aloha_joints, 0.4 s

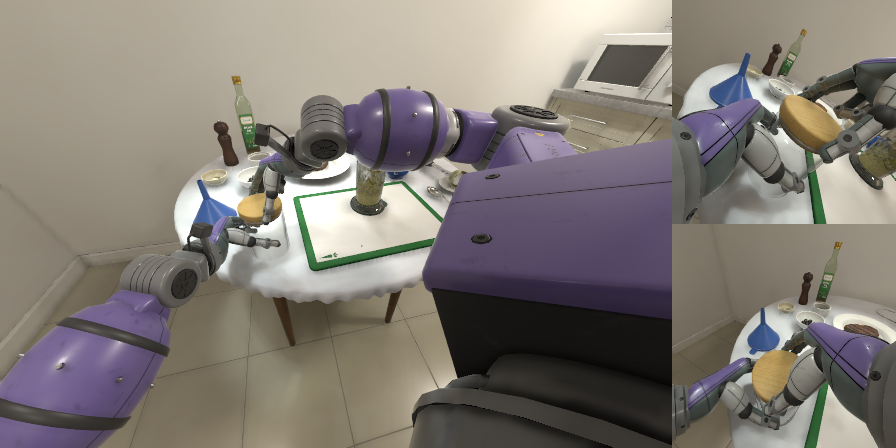R joints 100 90 -59 128 62 -59 87, 512 -320 889, 24 39 -89, 85 -53 0, 83, tips 15 -2 125, 24 96 125, 6 96 125, -10 41 57. L joints 92 -2 -70 76 53 -31 71, 515 -313 818, -31 -83 -47, -94 35 0, 86, tips 15 3 125, 21 -101 126, 4 -95 126, -13 -94 121. Torso joints 265. Camera 173 -72 1157, 41 -66 -64, -85 -53 0
[1.609, -0.043, -1.222, 1.330, 0.930, -0.548, 1.232, 0.90, 0.015, 0.003, 0.125, 0.021, -0.101, 0.126, 0.004, -0.095, 0.126, -0.013, -0.094, 0.121, 1.738, 1.571, -1.026, 2.227, 1.088, -1.035, 1.510, 0.86, 0.015, -0.002, 0.125, 0.024, 0.096, 0.125, 0.006, 0.096, 0.125, -0.010, 0.041, 0.057, 0.265]

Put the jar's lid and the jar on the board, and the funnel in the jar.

[1.610, -0.042, -1.223, 1.330, 0.931, -0.548, 1.230, 0.74, 0.016, -0.029, 0.124, 0.021, -0.086, 0.128, 0.004, -0.087, 0.125, -0.013, -0.094, 0.122, 1.745, 1.637, -0.985, 2.180, 1.129, -1.075, 1.520, 0.71, 0.016, 0.027, 0.126, 0.023, 0.078, 0.126, 0.006, 0.083, 0.125, -0.010, 0.042, 0.056, 0.265]
